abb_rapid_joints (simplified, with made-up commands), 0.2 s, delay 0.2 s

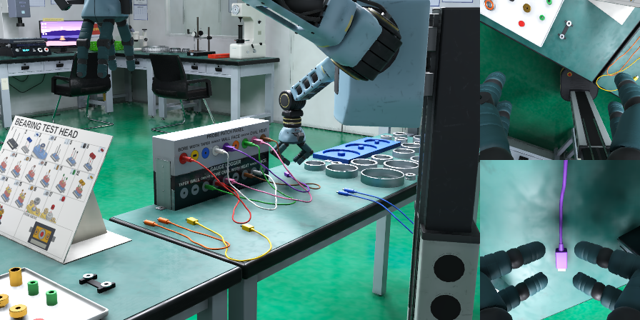R joints 27 79 -65 46 111 -57 -69, 292 -691 43, -1 1 -100, 89 47 -1, 25, tips 19 -20 109, 19 21 109, -19 21 109, -19 -21 109. L joints 125 39 -111 79 -64 97 -53, 522 226 442, 0 0 -100, 0 -100 0, 112, tips 19 66 131, 19 -66 131, -19 -66 131, -19 66 131. Torso joints 779. Base. Camera 69 1250 538, 19 -95 -24, -98 -20 0
T_ROB_R: MoveAbsJ [27.4,78.9,-65.4,46.1,110.6,-57.3,-69.4], v10, fine, tool0;
T_ROB_R: g_MoveTo 24.8;
T_ROB_R: Set_thumb [18.6,-20.4,109.1];
T_ROB_R: Set_index [18.6,20.6,109.1];
T_ROB_R: Set_middle [-18.6,20.6,109.1];
T_ROB_R: Set_ring [-18.6,-20.6,109.4];
T_ROB_L: MoveAbsJ [125.4,38.6,-111.4,78.8,-63.8,97.3,-53.3], v10, fine, tool0;
T_ROB_L: g_MoveTo 111.7;
T_ROB_L: Set_thumb [18.6,66.1,131.0];
T_ROB_L: Set_index [18.6,-66.1,131.0];
T_ROB_L: Set_middle [-18.6,-66.1,131.0];
T_ROB_L: Set_ring [-18.6,66.1,131.0];
Set_torso [779.4];
Set_base [0.0,0.0,0.0];

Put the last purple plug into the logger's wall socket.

T_ROB_R: MoveAbsJ [27.6,75.8,-65.2,42.1,110.3,-57.2,-71.5], v80, fine, tool0;
T_ROB_R: g_MoveTo 25.0;
T_ROB_R: Set_thumb [18.6,-20.6,109.7];
T_ROB_R: Set_index [18.6,20.7,109.4];
T_ROB_R: Set_middle [-18.6,21.2,109.5];
T_ROB_R: Set_ring [-18.6,-21.1,109.8];
Set_base [0.2,-0.1,0.0];
